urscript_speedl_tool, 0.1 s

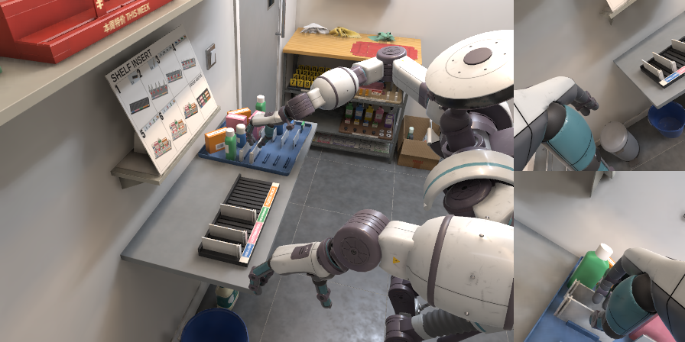R -3 890 1363, -25 97 8, -91 -26 33, 12, tips 21 42 153, 30 74 154, 6 74 155. L 75 710 512, 0 100 0, 95 0 -33, 119, tips 22 14 152, 30 -130 154, 6 -130 154. Base. Camera 972, 0 61 80, 100 0 0

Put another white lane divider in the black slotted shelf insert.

speedl(in_tool([0.004, -0.016, 0.042, 0.00, 0.00, 0.00]), a=5) # right
rq_move(244) # right
set_thumb([0.000, 0.030, 0.000]) # right
set_index([0.000, -0.038, 0.009]) # right
set_middle([0.000, -0.030, 0.000]) # right
speedl(in_tool([0.000, 0.000, 0.000, 0.00, 0.00, 0.00]), a=5) # left
rq_move(0) # left
set_thumb([0.000, 0.000, 0.000]) # left
set_index([0.000, 0.000, 0.000]) # left
set_middle([0.000, 0.000, 0.000]) # left
set_base([0.000, 0.000, 0.00])
